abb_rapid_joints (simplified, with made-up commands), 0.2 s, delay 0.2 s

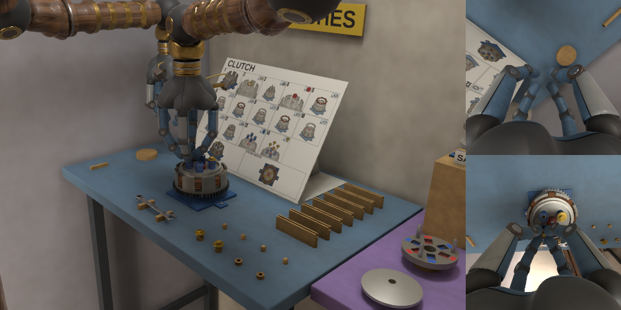R joints -32 64 -81 49 65 -80 -142, 502 405 929, 0 0 -100, -73 -69 0, 13, tips 0 -16 179, 15 0 178, 0 16 178, -16 0 179. L joints 78 55 -82 79 53 -90 -5, 614 642 934, 0 0 -100, -100 6 0, 26, tips 0 23 179, 23 0 179, 0 -23 179, -23 0 179. Torso joints 517. Base. Camera -71 -396 1307, 62 70 -36, 75 -66 1
T_ROB_R: MoveAbsJ [-31.9,64.4,-81.5,49.5,64.8,-79.5,-141.7], v10, fine, tool0;
T_ROB_R: g_MoveTo 12.7;
T_ROB_R: Set_thumb [0.0,-16.1,178.6];
T_ROB_R: Set_index [14.8,0.2,177.8];
T_ROB_R: Set_middle [0.2,16.3,178.2];
T_ROB_R: Set_ring [-16.5,0.1,178.8];
T_ROB_L: MoveAbsJ [77.9,54.7,-81.6,79.3,53.4,-90.4,-4.6], v10, fine, tool0;
T_ROB_L: g_MoveTo 26.1;
T_ROB_L: Set_thumb [0.0,22.8,179.1];
T_ROB_L: Set_index [23.4,0.2,178.8];
T_ROB_L: Set_middle [0.0,-22.9,178.8];
T_ROB_L: Set_ring [-23.2,0.3,178.7];
Set_torso [516.6];
Set_base [0.0,0.0,0.0];

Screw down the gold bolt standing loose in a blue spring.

T_ROB_R: MoveAbsJ [-33.3,59.9,-71.1,48.7,55.6,-83.0,-99.3], v300, fine, tool0;
T_ROB_R: g_MoveTo 12.4;
T_ROB_R: Set_thumb [0.0,-15.7,179.4];
T_ROB_R: Set_index [18.2,-0.4,179.6];
T_ROB_R: Set_middle [-0.2,16.2,178.4];
T_ROB_L: MoveAbsJ [77.8,54.8,-81.5,79.1,53.5,-90.3,-4.8], v10, fine, tool0;
T_ROB_L: g_MoveTo 26.6;
T_ROB_L: Set_thumb [0.0,22.5,178.7];
T_ROB_L: Set_index [23.5,0.2,178.6];
T_ROB_L: Set_middle [0.0,-23.3,178.9];
T_ROB_L: Set_ring [-22.8,0.3,178.7];
Set_torso [515.4];
